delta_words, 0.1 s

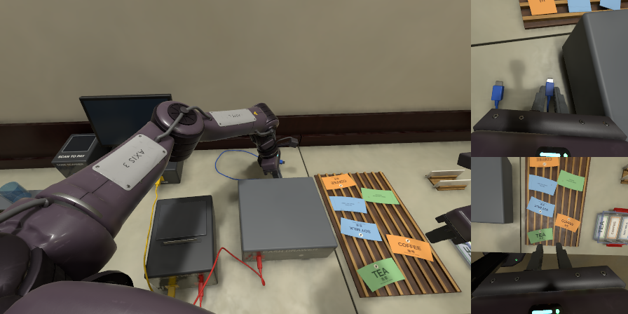R 414 419 176, 6 99 16, 98 -9 19, 25. L 158 631 478, 37 91 -19, -24 -11 -96, 16. Base. Camera 651, 0 73 68, 100 0 0

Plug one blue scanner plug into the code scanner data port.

R right 0 L right 1 up 20 away 1 tipaway 0 close 16 B500500500
